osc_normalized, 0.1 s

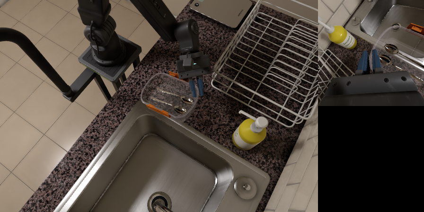R 403 -24 133, 59 -57 -57, -74 -66 -12, 11. Camera 509 -342 788, -25 30 -92, 83 56 -4

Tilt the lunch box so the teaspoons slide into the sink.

[0.050, -0.104, 0.039, -0.011, -0.091, -0.044, 1.00]
